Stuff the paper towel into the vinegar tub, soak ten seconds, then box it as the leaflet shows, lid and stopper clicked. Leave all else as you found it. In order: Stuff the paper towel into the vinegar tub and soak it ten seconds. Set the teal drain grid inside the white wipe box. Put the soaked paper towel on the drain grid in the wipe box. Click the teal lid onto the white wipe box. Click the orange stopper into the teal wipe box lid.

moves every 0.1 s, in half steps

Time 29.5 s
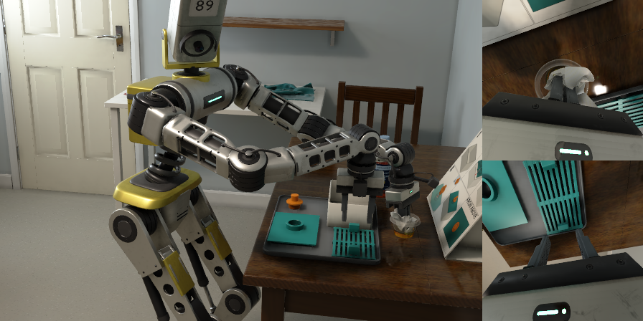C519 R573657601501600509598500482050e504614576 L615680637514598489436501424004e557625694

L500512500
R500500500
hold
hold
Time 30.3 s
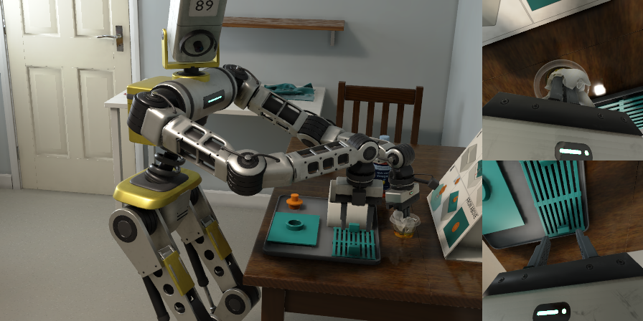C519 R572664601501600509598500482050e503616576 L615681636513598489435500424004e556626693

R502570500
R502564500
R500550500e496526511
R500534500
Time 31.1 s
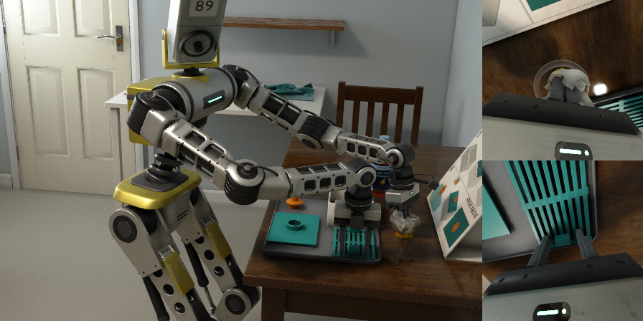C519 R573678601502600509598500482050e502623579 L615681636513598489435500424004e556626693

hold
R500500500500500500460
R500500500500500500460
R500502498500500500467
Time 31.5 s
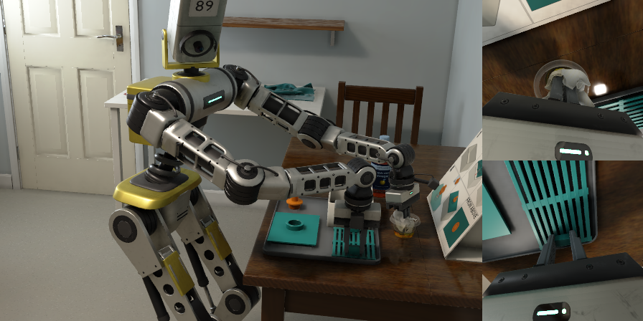C519 R573678602502600509598500482027e502623579 L615681636513598489435500424004e556626693

hold
hold
R502494498
R502482498
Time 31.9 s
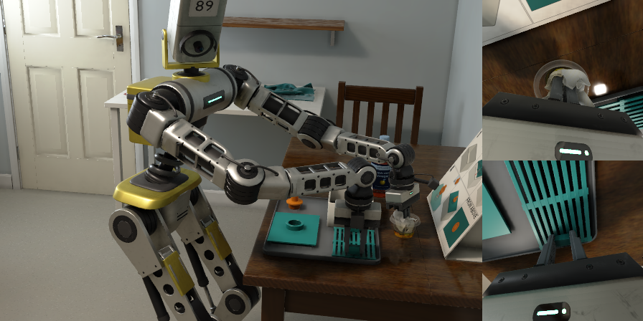C519 R573677601501600509598500482027e502623579 L615681636513598489435500424004e556626693

R500466500
R500456502
R500458500
R502466500
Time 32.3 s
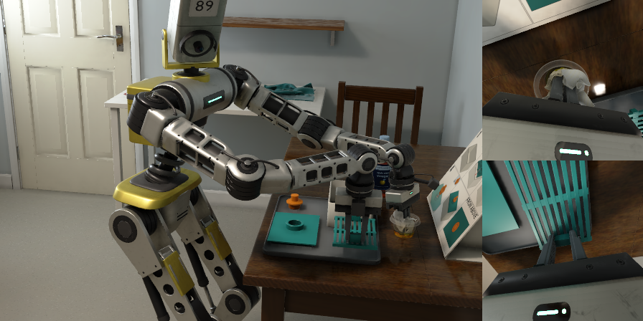C519 R573668601502600509598500482027e503620577 L615681636513598489435500424004e556626693

R500482500
R500492502
hold
hold
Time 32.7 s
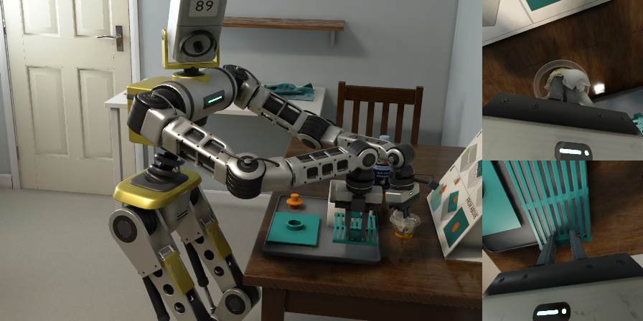C519 R573667601502600509598500482027e503619577 L615681636513598489435500424004e556626693

hold
hold
hold
hold
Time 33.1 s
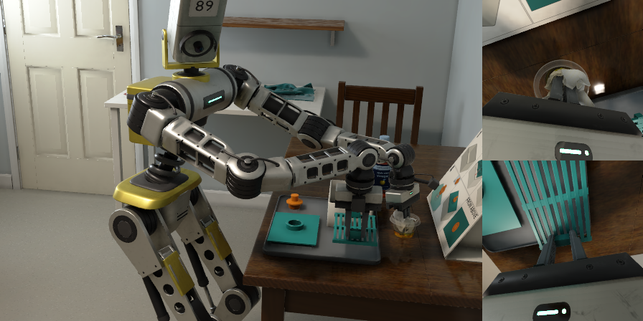C519 R573667601502600509598500482027e503619577 L615681636513598489435500424004e556626693

hold
hold
hold
hold
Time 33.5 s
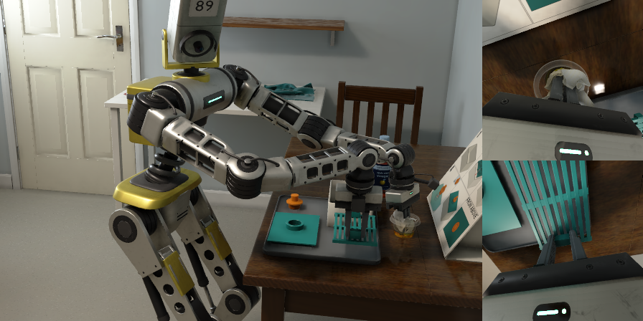C519 R573667601502600509598500482027e503619577 L615681636513598489435500424004e556626693

hold
hold
hold
hold
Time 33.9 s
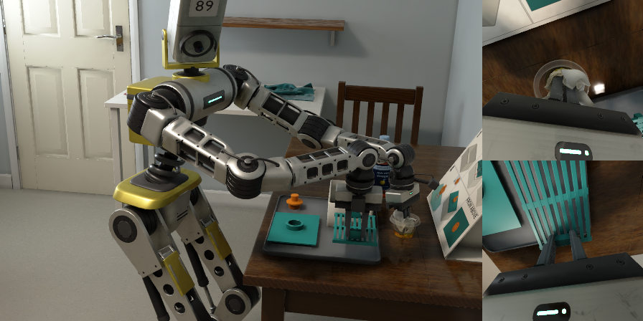C519 R573667602502600509598500482027e503619577 L615681636513598489435500424004e556626693

hold
hold
hold
hold
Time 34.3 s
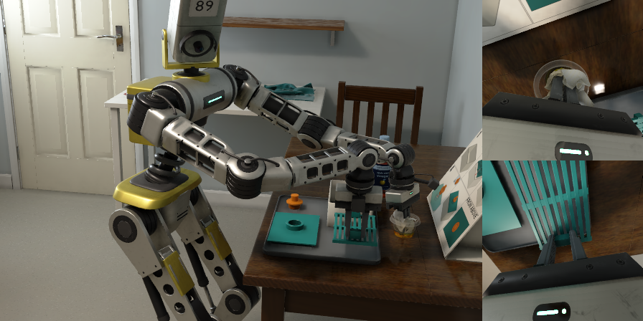C519 R573667602502600509598500482027e503619577 L615681636513598489435500424004e556626693

hold
hold
hold
hold
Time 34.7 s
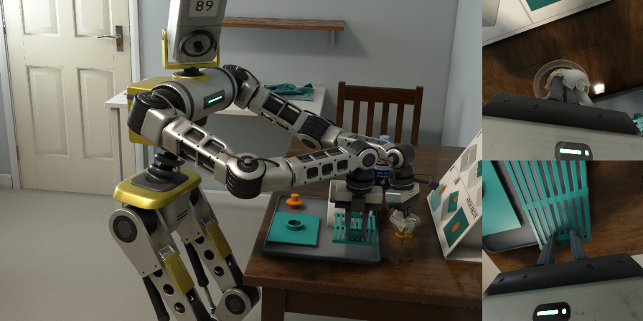C519 R573667602502600509598500482027e503619577 L615681636513598489435500424004e556626693

hold
hold
hold
hold
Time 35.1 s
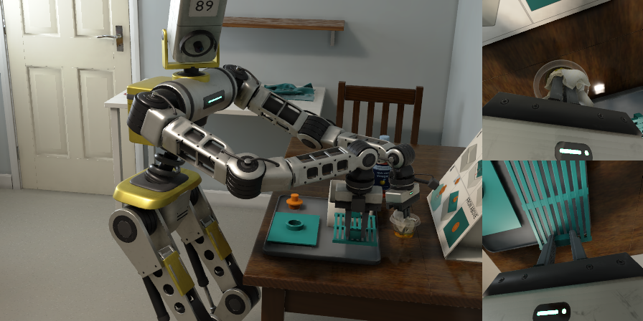C519 R573667602502600509598500482027e503619577 L615681636513598489435500424004e556626693

hold
hold
hold
hold
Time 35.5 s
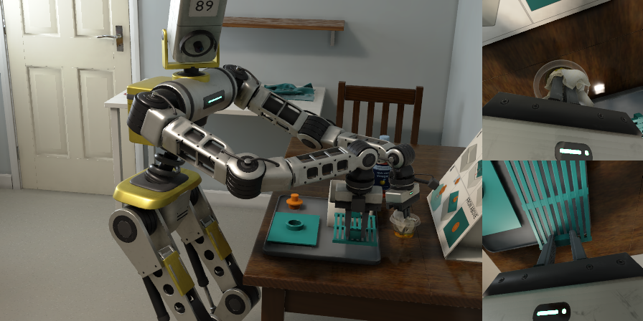C519 R573667602502600509598500482027e503619577 L615681636513598489435500424004e556626693

hold
hold
hold
hold
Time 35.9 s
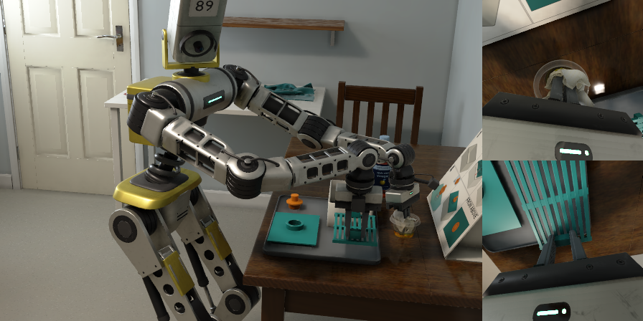C519 R573667602502600509598500482027e503619577 L615681636513598489435500424004e556626693

hold
hold
hold
hold
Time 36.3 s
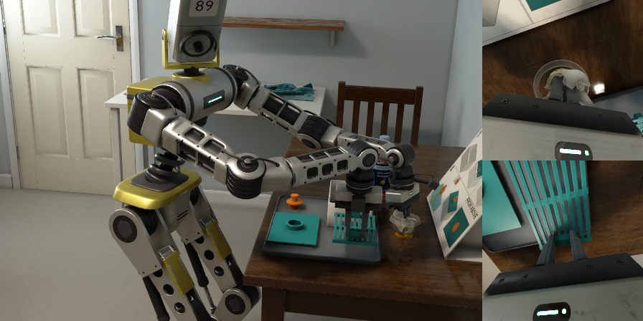C519 R573667602502600509598500482027e503619577 L615681636513598489435500424004e556626693

hold
hold
hold
hold
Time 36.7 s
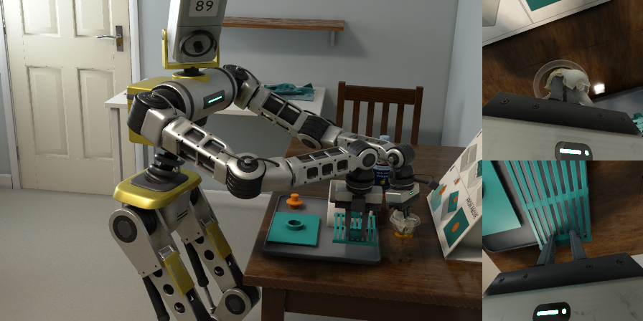C519 R573667602502600509598500482027e503619577 L615681636513598489435500424004e556626693

hold
hold
hold
hold
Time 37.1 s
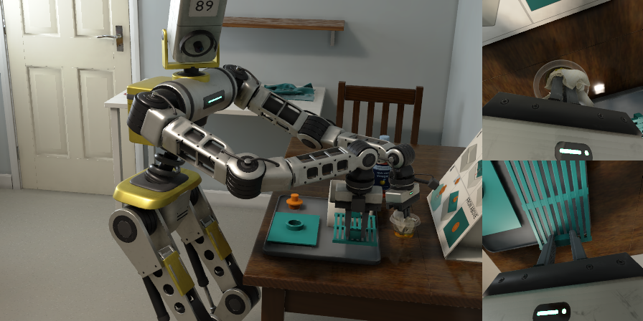C519 R573667602502600509598500482027e503619577 L615681636513598489435500424004e556626693

hold
hold
hold
hold
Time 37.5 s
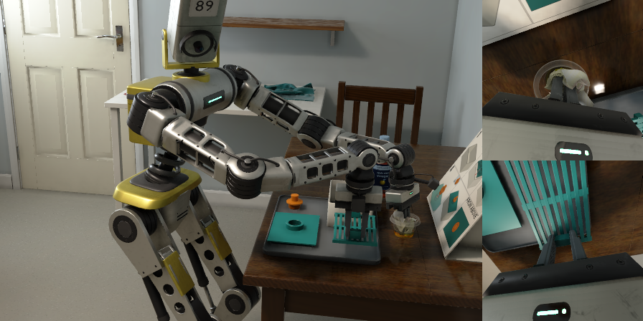C519 R573667602502600509598500482027e503619577 L615681636513598489435500424004e556626693

hold
hold
hold
hold
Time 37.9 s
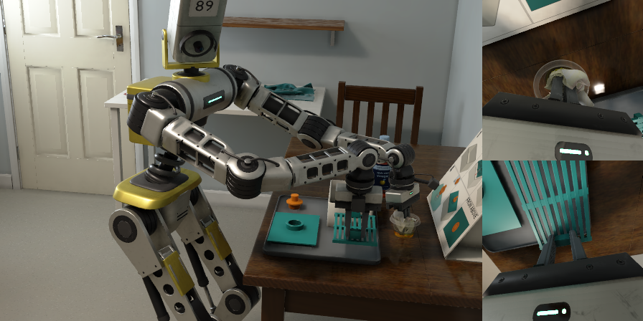C519 R573667602502600509598500482027e503619577 L615681636513598489435500424004e556626693

hold
hold
hold
hold
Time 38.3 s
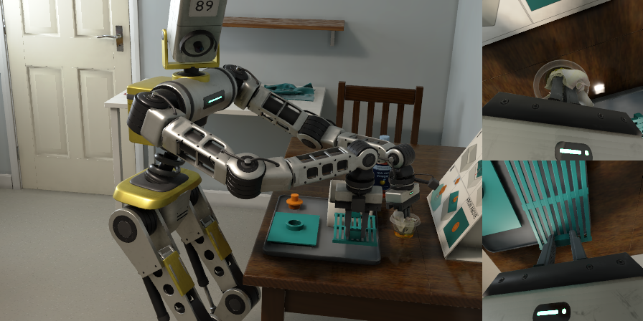C519 R573667602502600509598500482027e503619577 L615681636513598489435500424004e556626693

hold
hold
hold
hold
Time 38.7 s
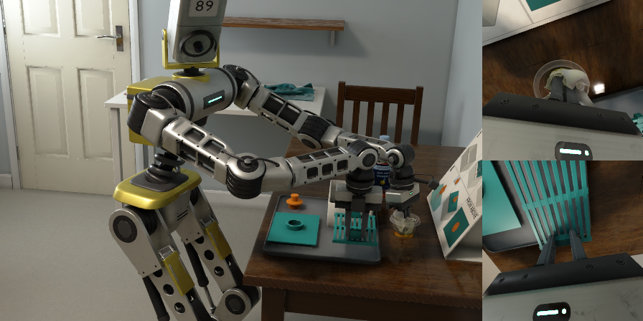C519 R573667602502600509598500482027e503619577 L615681636513598489435500424004e556626693

hold
hold
hold
hold
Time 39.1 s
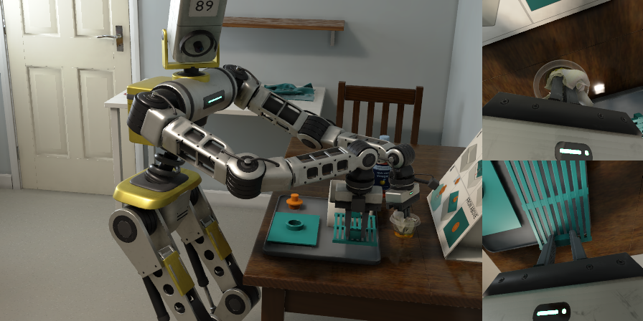C519 R573667602502600509598500482027e503619577 L615681636513598489435500424004e556626693

hold
hold
hold
hold
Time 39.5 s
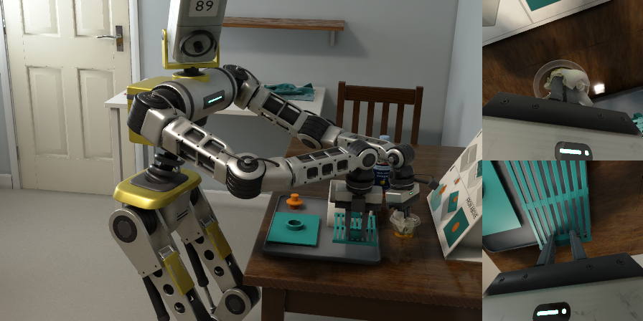C519 R573667602502600509598500482027e503619577 L615681636513598489435500424004e556626693

hold
hold
hold
hold
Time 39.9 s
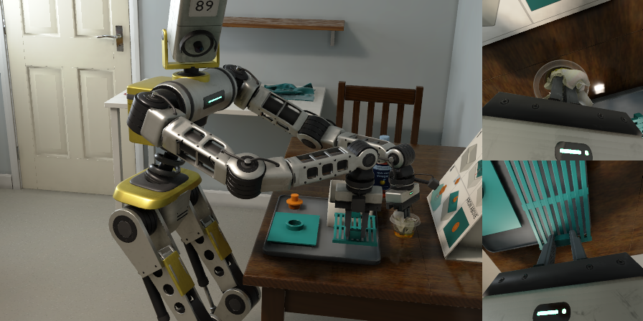C519 R573667602502600509598500482027e503619577 L615681636513598489435500424004e556626693

L502502502
L500498502
L500490502
L500484502e500502502
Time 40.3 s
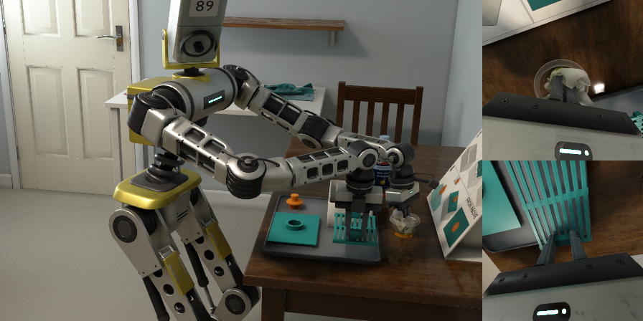C519 R573667602501600509598500482027e503619577 L615680637513599489436500424004e557626694

L500480502
L498482500
L500482500
L500480500
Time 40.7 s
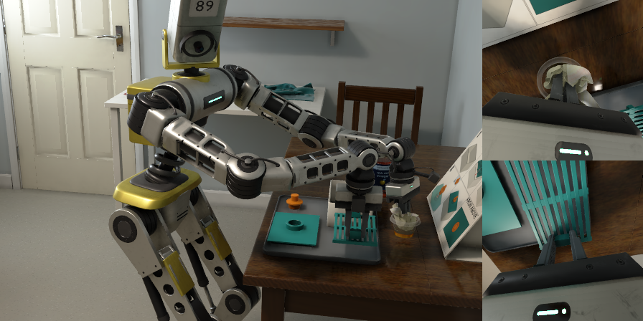C519 R573667602502600509598500482027e503619577 L615676637513599489436500424004e557625694

L500480502
L498476502
L498472502
L500470500
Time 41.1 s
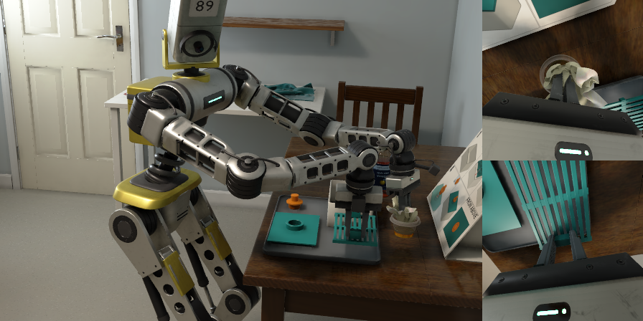C519 R573667601502600509598500482027e503619577 L614670637513599489436500424004e558624695

L500470502
L500464502
L500456502
L498440500
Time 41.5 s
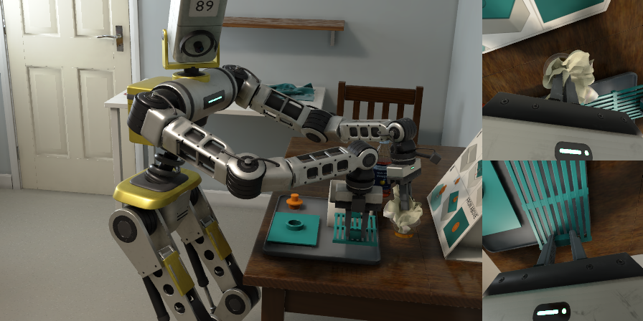C519 R573667602502600509598500482027e503619577 L614662637513599489435500424004e559621696

L498422498498500498500
L500408500497500495500e510472500
L502402500495500493500e515462507
L500396500492500490500e519456516
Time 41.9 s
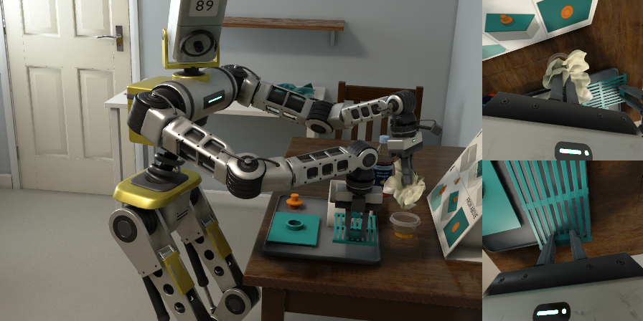C519 R573667601502600509598500482027e503618577 L614642637517597486436501423004e562615697

R500498500 L500394500490500490500
R500482500 L500394500488500489500
R502462500 L500392500488500487500e513450515
R501436504 L500392500488500487500e512446513
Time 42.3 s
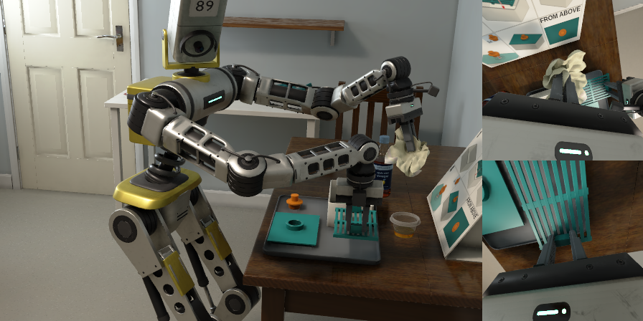C519 R573661602502600509598500482027e503617577 L614618637526594478436500423004e565605701

R503422517 L500392500490500488500
R505442552 L500398500490500488500
R510474590 L500408500490500488500e505448507
R512492607 L502430500492500490500e502456511
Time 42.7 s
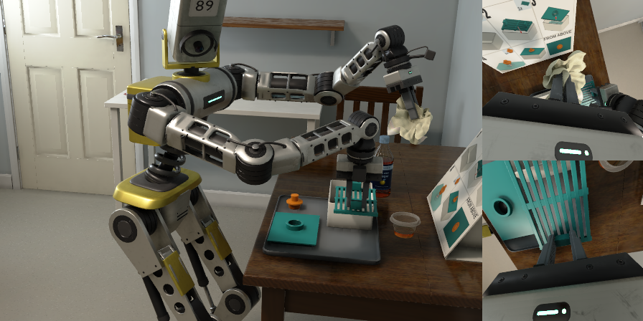C519 R574651615501600509598500482027e508612581 L614597637535589471436500423004e566594702

R514498609 L500454500
R512502609 L500478500
R512500609
R513502605e522490582
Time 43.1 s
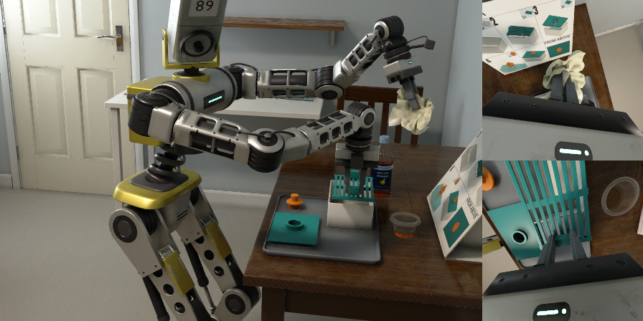C519 R577651639501600509598500482027e514610597 L614593637535589470436500423004e566589702

R511506594e516494581
R506518560
R503528525
R501522504
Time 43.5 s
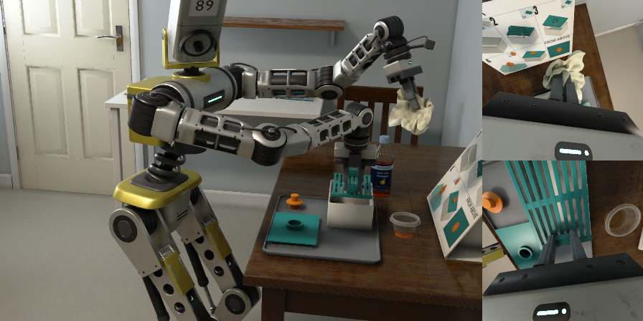C519 R578655650501600509598500482027e516610609 L614593637535589470436500423004e566590702

hold
hold
hold
hold
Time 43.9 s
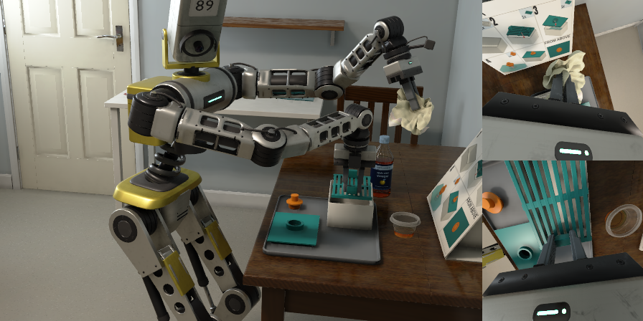C519 R578656650501600509598500482027e516610609 L614593637535589470436500423004e566590702

hold
hold
hold
hold
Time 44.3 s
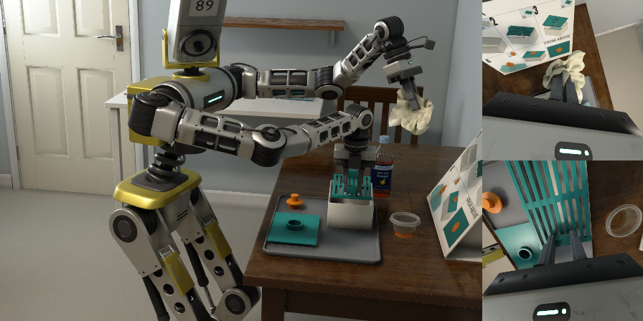C519 R578656650501600509598500482027e516610609 L614593637535589470436500423004e566590702

hold
R500512502
R499524504
R500534502
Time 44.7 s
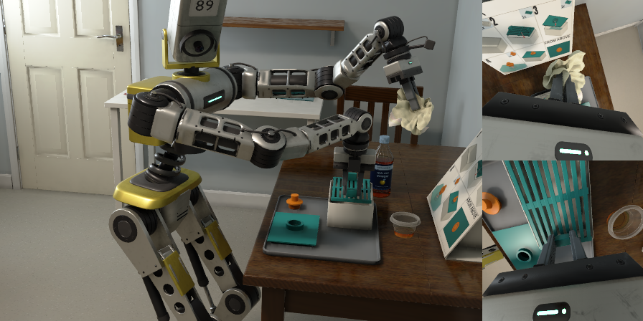C519 R578659650501600509598500482027e516611609 L614593637535589470436500423004e566590702

R500542500
R500552500
R500556502
R500554500
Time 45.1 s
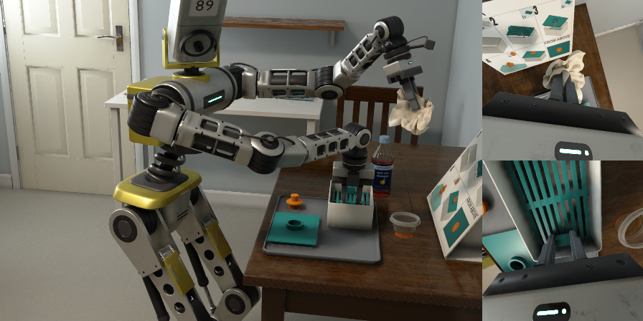C519 R578670650501600509598500482027e514615611 L614593637535589470436500423004e566590702

R502548500
R500536500
R500522500
R500510500
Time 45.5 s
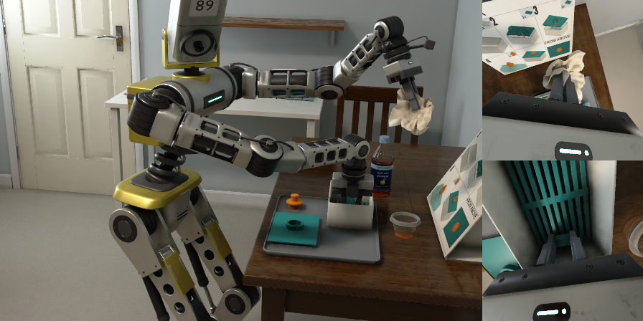C519 R578677650501600509598500482027e514618612 L614593637535589470436500423004e566590702

hold
R500502500
hold
hold
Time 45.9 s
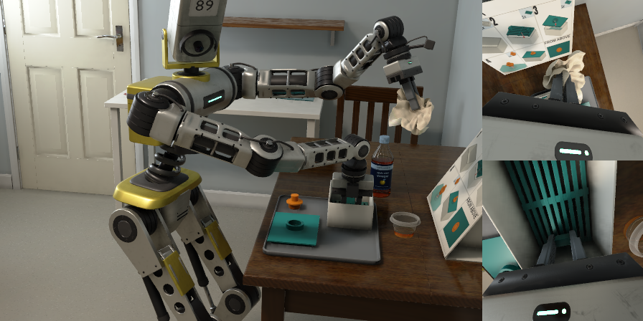C519 R578677650501600509598500482027e514618612 L614593637536589470436500423004e566590702

R500502500500500500523
hold
hold
hold
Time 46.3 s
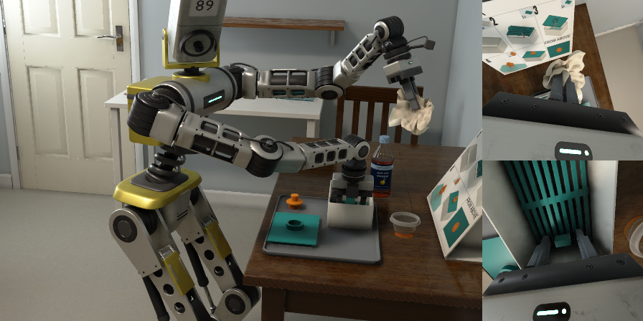C519 R578677650501600509598500482050e513618612 L614593637535589470436500423004e566590702

R500496500
R500484500
R500466500
R500442500
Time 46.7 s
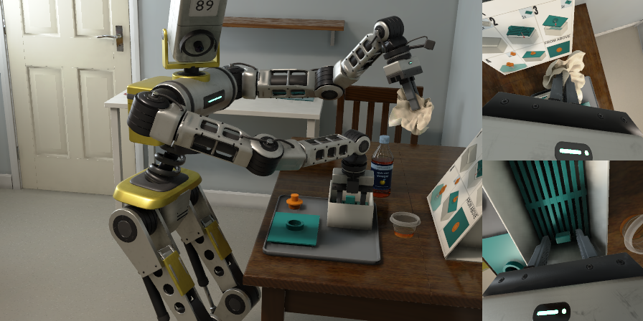C519 R578672650502600509598500482050e514617611 L614593637535589470436500423004e566590702

R498420498
R486412497504502499500
R471418494509506498500e494502450 L498502500
R448452485515512495500e477536426 L493510505500498500500
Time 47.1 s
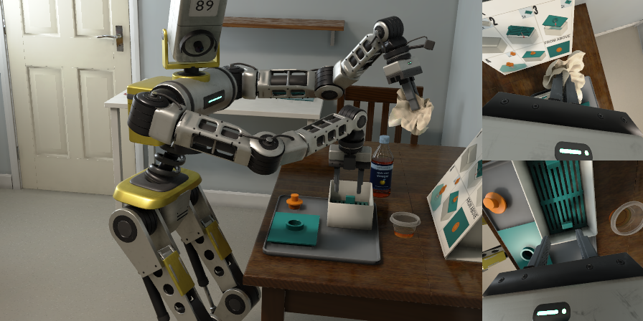C519 R574654649504599513598499479050e514614604 L614593637536589470436500423004e566590702

R428488481520516494500 L490520510500494502500
R415506478524518493500 L481536521501490504500e506516538
R407510476526520493500 L469556530503484507500e506512560
R403510476526522493500 L459572540504478509500e503514574
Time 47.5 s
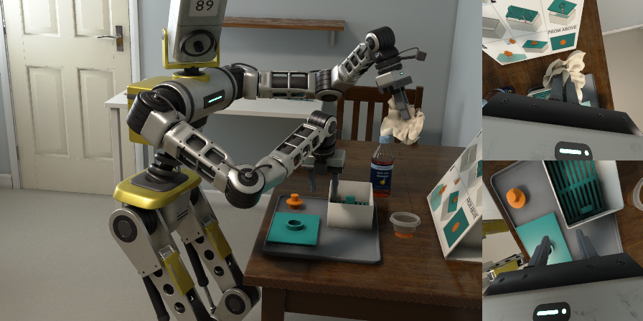C519 R555655644513595529594498465050e502628584 L609603643535590475443499418004e567593710

R403510476528522494500 L452582543504476509500e498520569
R415510478528520492500e398560440 L452584545506476511500e495526562
R432512484527520489500 L451584547506476511500
R459520491525520489500 L453588547506476511500
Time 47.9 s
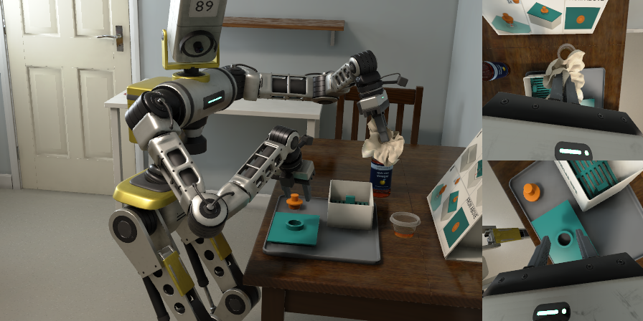C519 R539657640526586544587499451050e481641571 L598621652532593484459499409004e566599724

R488520500525520487500 L452582545504476511500
R502524502523520486500 L452584545504476511500
R505522503521520486500 L452584545506476511500
R504516503517516487500 L459584538504480509500
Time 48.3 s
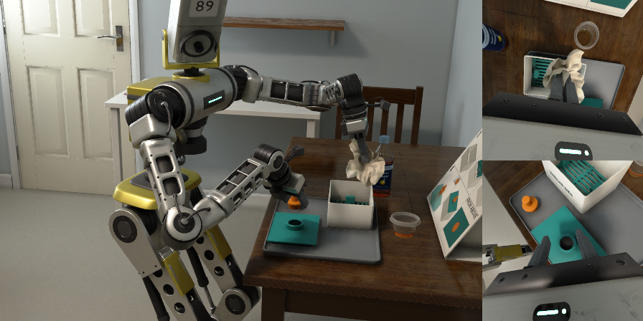C519 R539661640541574552579499438050e466648570 L588639662527596493476499403004e563608733

R502512500512510492500 L470586526503484507500
R502506500507506495500 L485588515
L494586507502496502500
L498582502
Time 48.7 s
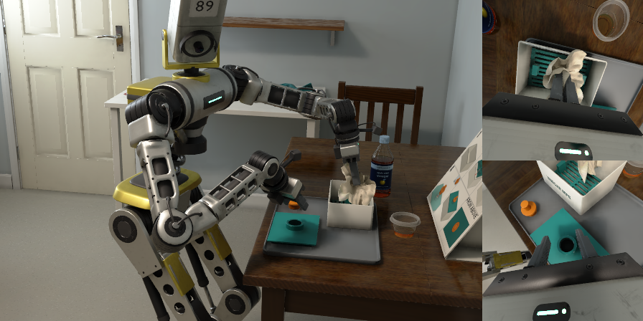C519 R539662640546571554576500435050e461650570 L585658665525597495483500402004e560615738

L500576498
L500564500
L500552500
L500542500
